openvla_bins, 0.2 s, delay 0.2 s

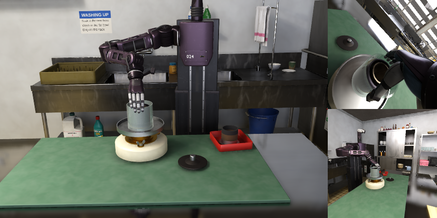R -96 -10 1245, 4 95 31, 10 31 -95, 81, tips 14 -19 99, 18 97 99, 3 97 101, -11 93 101, -24 90 84. Base. Camera 601, -2 -95 -32

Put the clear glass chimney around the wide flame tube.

128 128 128 128 128 128 255 130 122 124 128 136 122 128 135 122 128 141 119 127 136 121 128 128 128
